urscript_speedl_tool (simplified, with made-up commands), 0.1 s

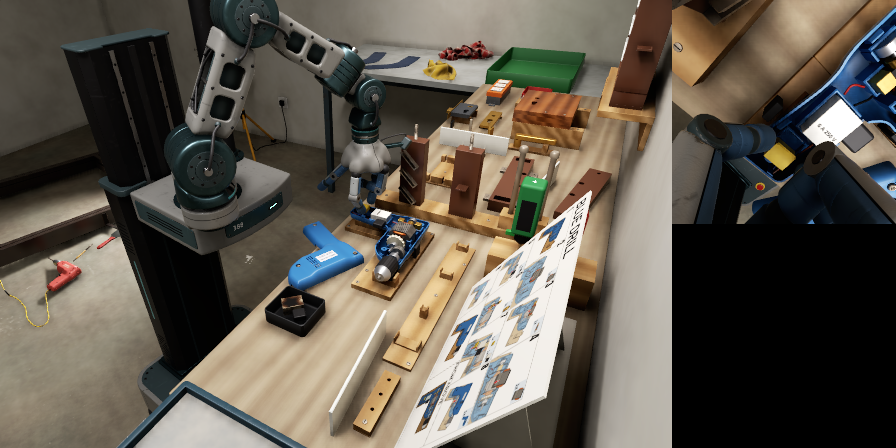R 55 553 929, 2 100 -2, -50 0 -86, 29, tips 0 -23 158, -24 0 99, 0 25 158, -124 0 138. Base. Camera 624, -2 55 83, 100 3 0

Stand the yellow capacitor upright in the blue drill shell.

speedl(in_tool([-0.026, 0.004, 0.002, -0.04, 0.63, 0.01]), a=5)
rq_move(211)
set_thumb([0.000, 0.000, 0.000])
set_index([0.000, 0.000, 0.000])
set_middle([0.000, -0.011, -0.002])
set_ring([0.000, 0.000, 0.000])
set_base([0.000, 0.000, 0.00])
